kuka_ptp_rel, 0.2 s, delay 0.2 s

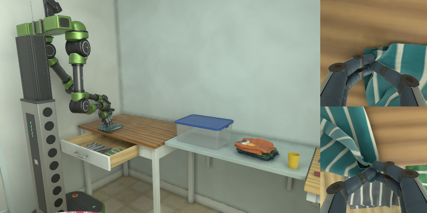R joints -23 -12 100 37 -59 95, 427 -27 852, 33 3 -95, 1 -100 -3, 0, tips 0 -5 141, 12 7 144, -12 7 144. L joints 2 27 45 37 -75 79, 608 181 802, 2 7 -100, 3 -100 -7, 0, tips 0 4 141, 12 -8 145, -12 -7 145. Torso joints 744. Base. Camera -812 -1598 1400, 77 61 -20, 62 -79 -2

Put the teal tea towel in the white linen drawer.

L: PTP_REL {A1 0.57, A2 0.04, A3 -0.12, A4 0.63, A5 -0.28, A6 -0.52}
L: GRIP(20.8)
L: SET_thumb({thumb_x 0.0, thumb_y 1.0, thumb_z 0.0})
L: SET_index({index_x 0.0, index_y -2.2, index_z -0.1})
L: SET_middle({middle_x 0.0, middle_y -2.4, middle_z 0.1})
